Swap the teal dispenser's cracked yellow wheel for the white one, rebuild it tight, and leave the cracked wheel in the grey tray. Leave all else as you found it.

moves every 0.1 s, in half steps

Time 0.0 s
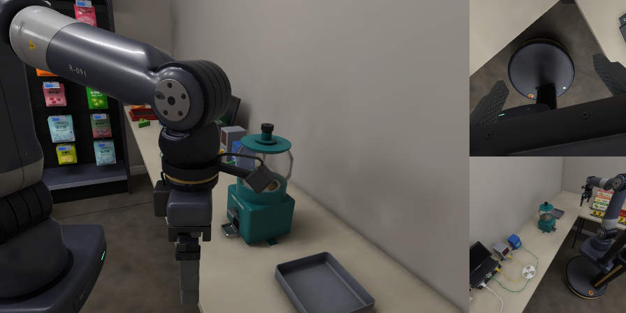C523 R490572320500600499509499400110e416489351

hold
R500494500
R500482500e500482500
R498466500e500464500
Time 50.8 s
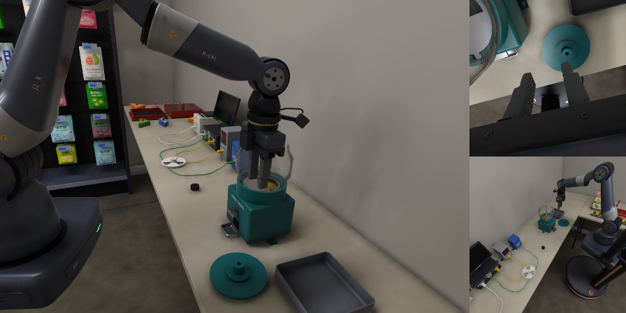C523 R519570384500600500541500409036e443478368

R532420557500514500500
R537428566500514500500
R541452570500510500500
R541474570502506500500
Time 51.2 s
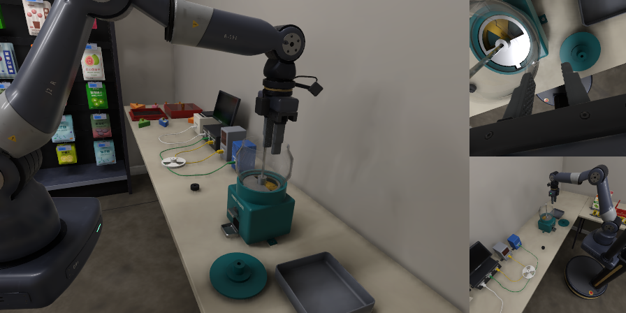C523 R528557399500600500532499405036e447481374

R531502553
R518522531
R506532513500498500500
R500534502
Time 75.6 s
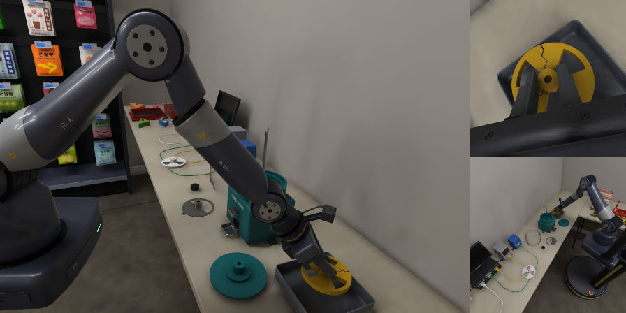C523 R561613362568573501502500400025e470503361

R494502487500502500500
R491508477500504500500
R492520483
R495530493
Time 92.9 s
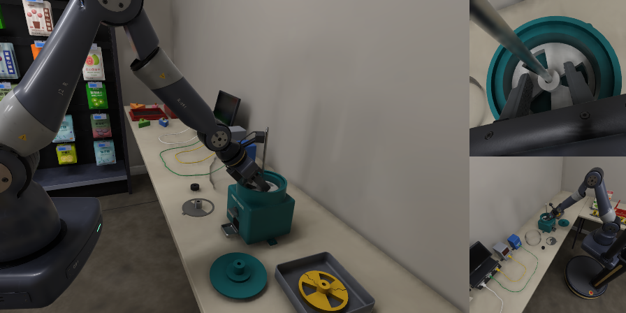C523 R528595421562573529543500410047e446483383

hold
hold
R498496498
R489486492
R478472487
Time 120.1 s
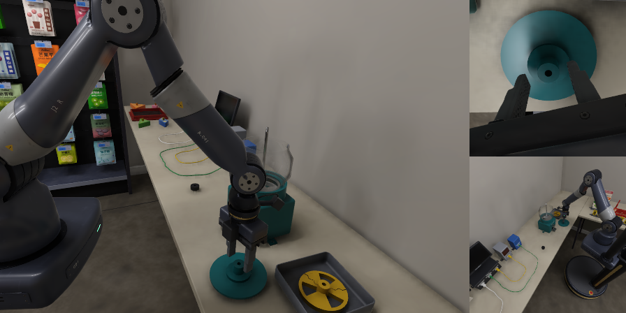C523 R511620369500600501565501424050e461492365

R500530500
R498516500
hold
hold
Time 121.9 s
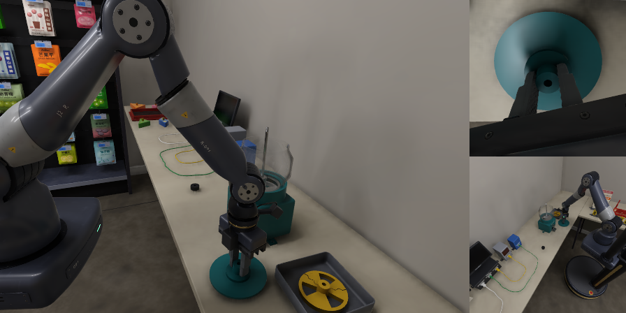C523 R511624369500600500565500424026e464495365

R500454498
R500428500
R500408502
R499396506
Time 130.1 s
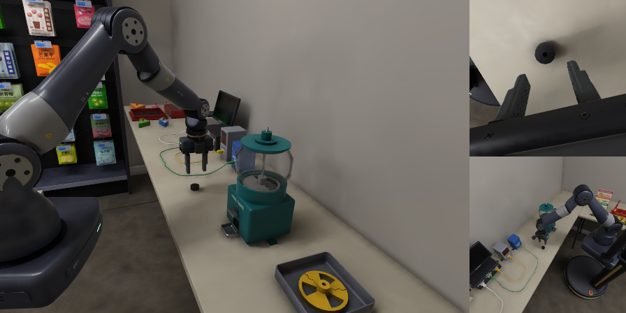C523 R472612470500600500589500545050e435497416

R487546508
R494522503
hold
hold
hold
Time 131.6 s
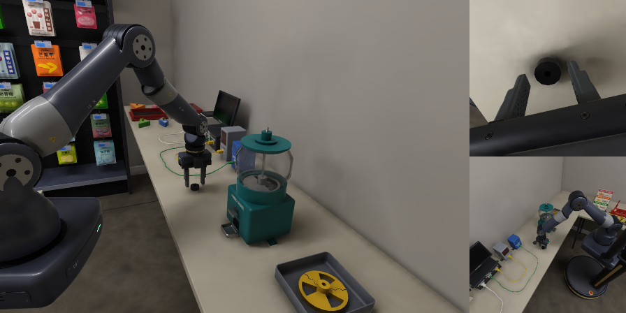C523 R471626471500600500589500546050e438505422

R500530498
R500514498
hold
hold
R498498500500498500476
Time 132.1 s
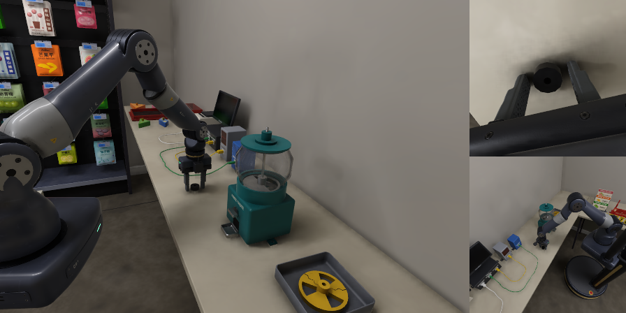C523 R471629470500600500589500546050e439507423

hold
hold
hold
hold
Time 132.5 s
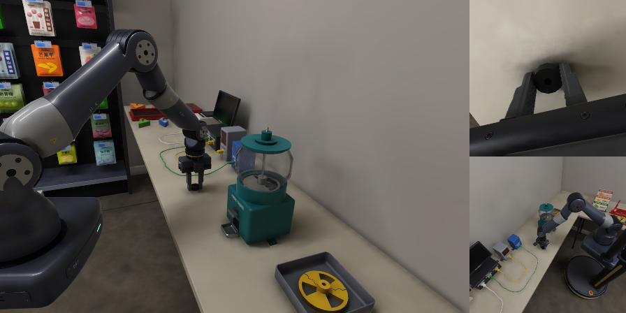C523 R471629471500600500588500547032e439507423

hold
R500498498500500500494
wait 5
R498480498
R499460494
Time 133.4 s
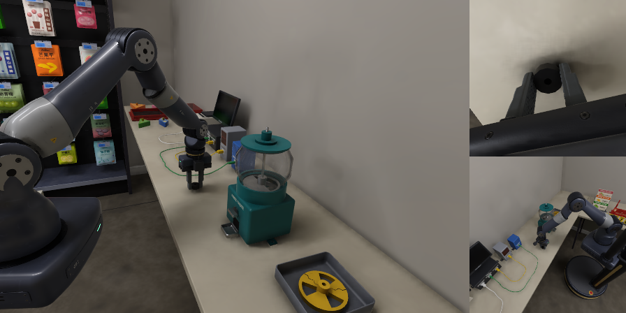C523 R471626471500600500588500547031e439507423

R502438482500496500500
R506424471500490500500
R509416463500480500500
R510418457500470500500
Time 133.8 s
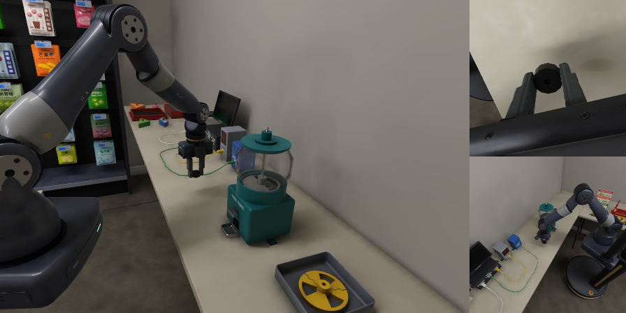C523 R473610464500600500583500556031e436496415

R514420456500466500500
R516422456500464500500
R518424456500464500500
R522424457500464500500
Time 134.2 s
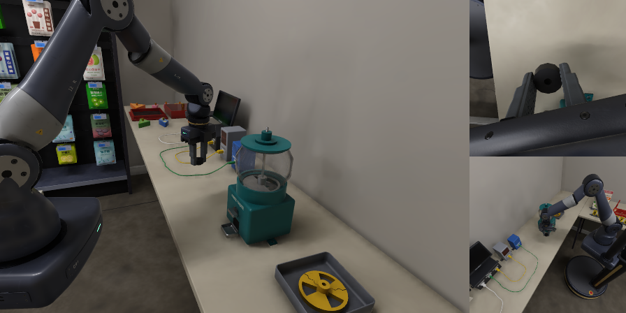C523 R477593455500600501565500576031e433485404

R527422453500464500500
R529422452500464500500
R533424452500464500500
R539424451500462498500
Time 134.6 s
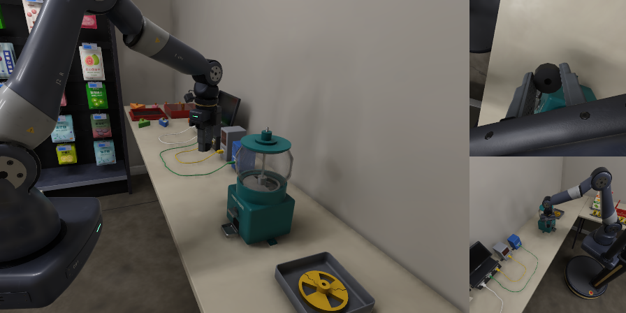C523 R484576445500600501541500591031e430479393

R545426452500464498500
R549426450498464500500
R554428449498464500500
R561430450500464500500
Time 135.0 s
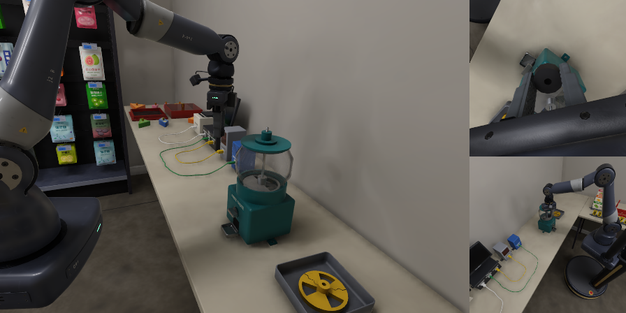C523 R495560434500600500515500599031e430476386

R567436451500464500500
R573444454500464500500
R581450457500464498500
R584458459500470498500
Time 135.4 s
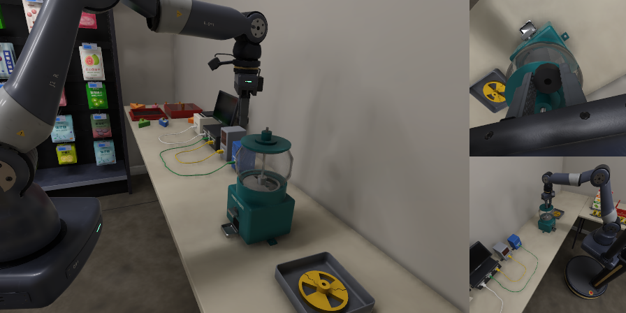C523 R512548424500600500488500599031e437478383

R583472467500480500500
R574486476
R551500485500498498500
R525510493500500498500
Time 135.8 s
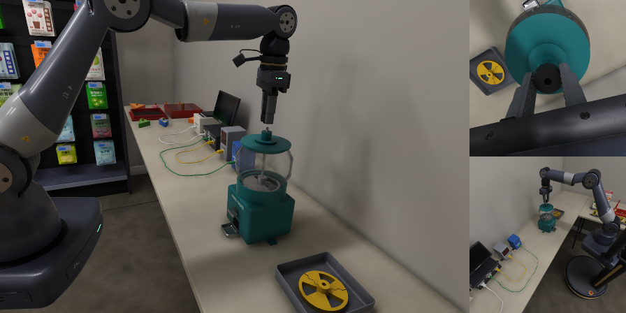C523 R526547420500600500482500598031e449486384

R506508497
hold
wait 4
R496498497
hold
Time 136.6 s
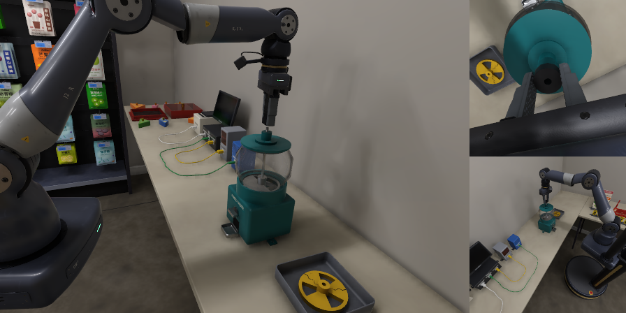C523 R526547420500600500482500598031e450486384

hold
hold
R496500497
R496506497
R498508498
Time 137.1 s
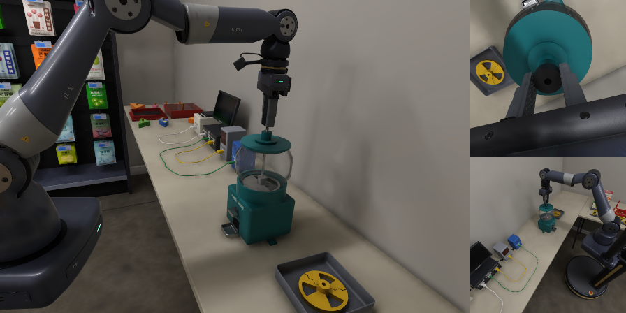C523 R526548420500600500482500598031e449486384

R498510498
R498510498
R498508498
R498506498
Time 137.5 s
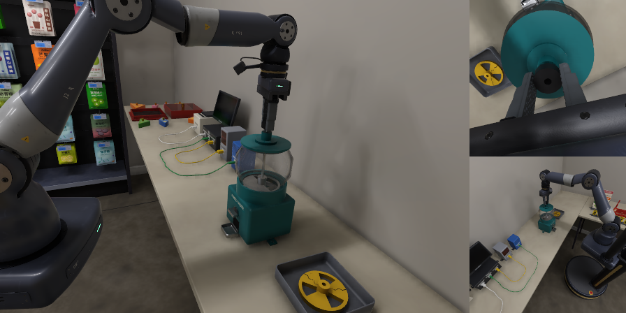C523 R526551420500600500482500598032e450486384

hold
hold
R498500498500546500500
R498500498500592500500
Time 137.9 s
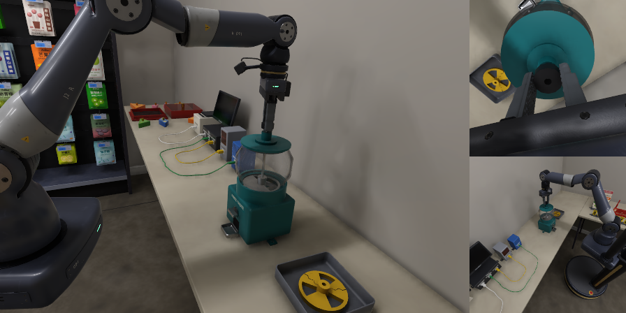C523 R526551420500600500506500600031e450487384

R498500498500608500500
R498500498500608500500
R499500496500610500500
R497500495500612500500
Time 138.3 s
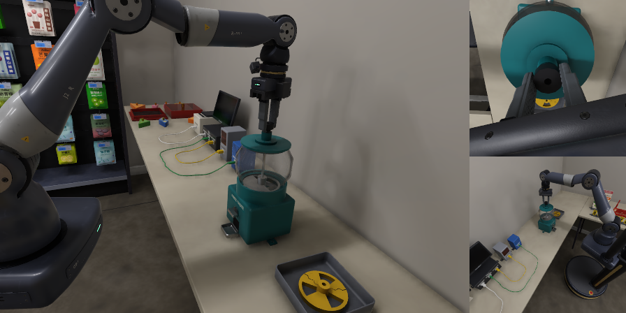C523 R526551420500600500577500564031e450486384

R497500495500612502500
R497500495500610502500
R497500495500608502500
R497500495500610502500
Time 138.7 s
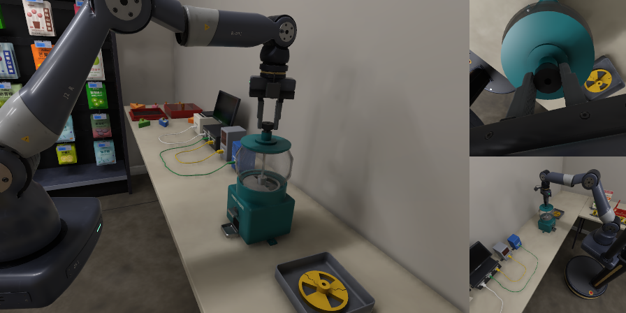C523 R526551420501600500599499486031e449486384

R497500495500610502500
R497500495500610502500
R495500495500610502500
R495500495502610502500
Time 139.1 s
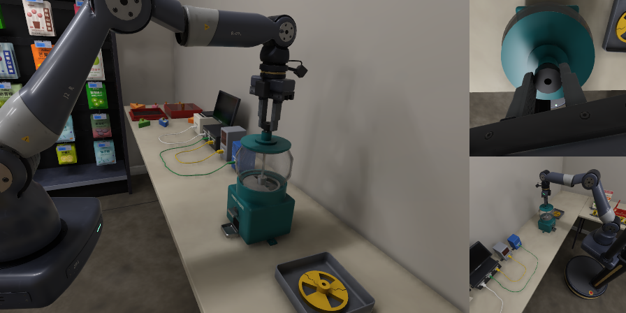C523 R527551420501600500557499418031e449486384

R495500495502612502500
R494500497502610502500
R494500497502608502500
R494500497502610502500
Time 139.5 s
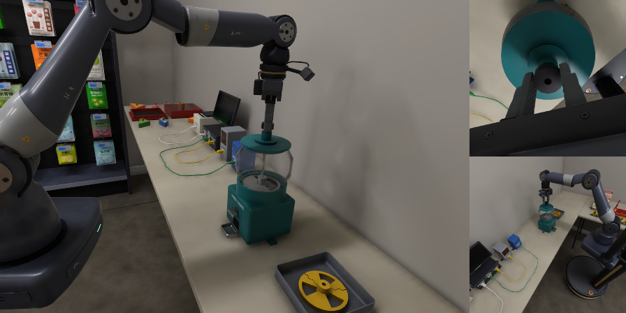C523 R527551420501600499478500402031e449486384

R494500497502610502500
R494500497502610502500
R494500497502612502500
R494500497502610502500
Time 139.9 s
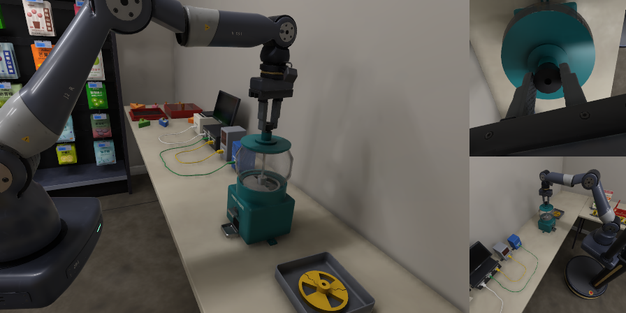C523 R526551420501600499413500451031e449486384

R496500497502610502500
R496500497502610502500
R496500497502612500500
R496500499502608500500
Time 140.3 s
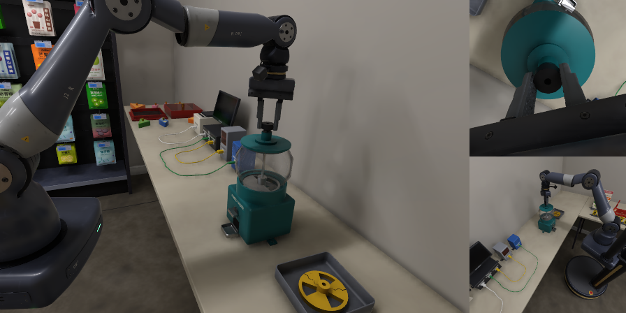C523 R526551420501600499405501530031e449486384

R496500499502610502500
R496500497502604502500
R496500497502564500500
R496500497502522500500
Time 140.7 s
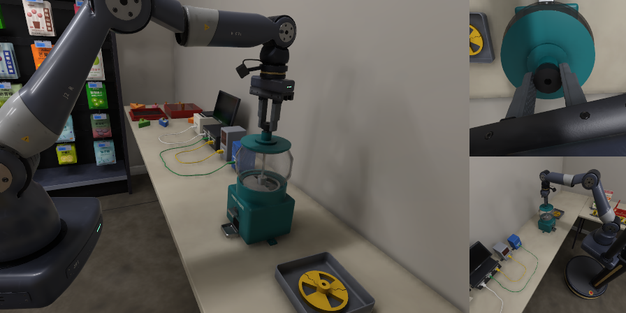C523 R526551420501600500438501578031e449486384

hold
hold
R498498498500500500500
hold
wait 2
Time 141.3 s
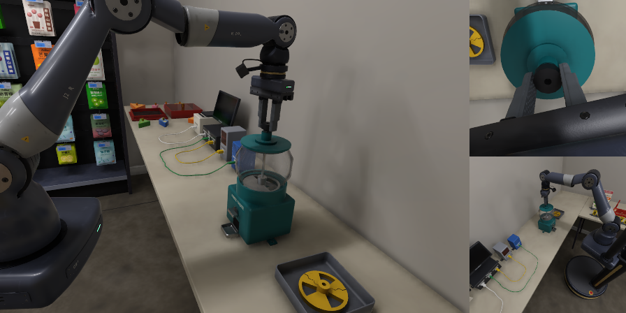C523 R526551420500600499439501579031e449486384

R498498498502452500511
R498500498502406500500
R496500497500392500500
R496498497500390500500
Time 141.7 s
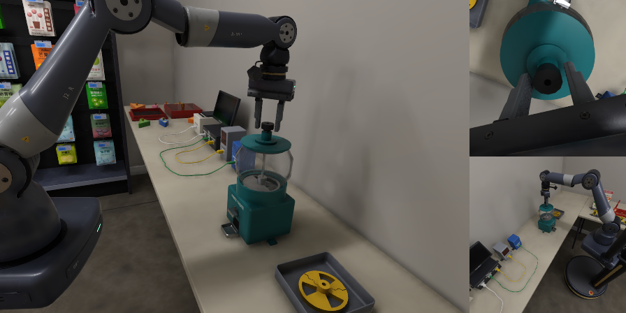C523 R526552420500600500403500526042e450486384

R498498498502388500500
R498498498502388498500
R498498498500390498500
R498498498500388498500
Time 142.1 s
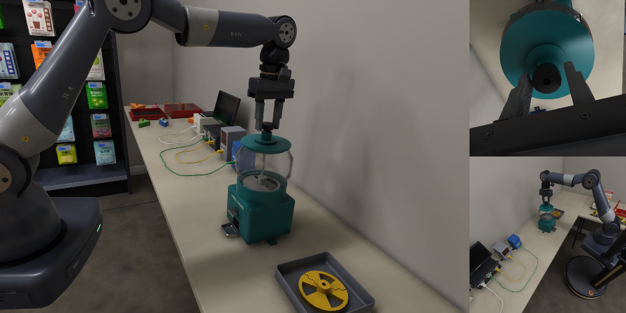C523 R526551420500600500416500445042e449486384

R498498498500388500500
R498498498500392500500
R498498498500390500500
R496498497500390500500
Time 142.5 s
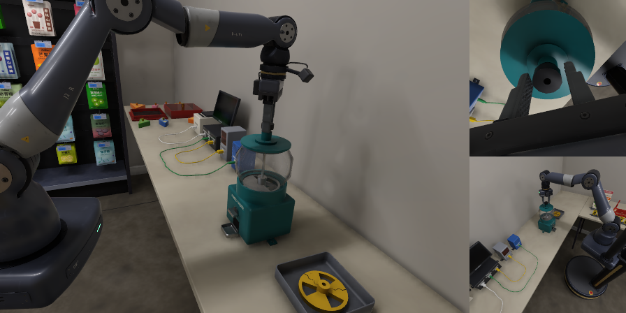C523 R526551420500600500484500401042e450487384

R496498497502390498500
R498498498502388498500
R498498498500388500500
R498498498500390500500
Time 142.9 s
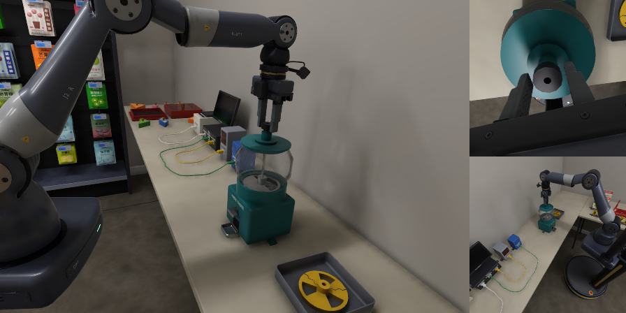C523 R526551420500600500562500422042e450486384

R498498498500390498500
R499498496500388498500
R498498498500390500500
R498498498500390500500
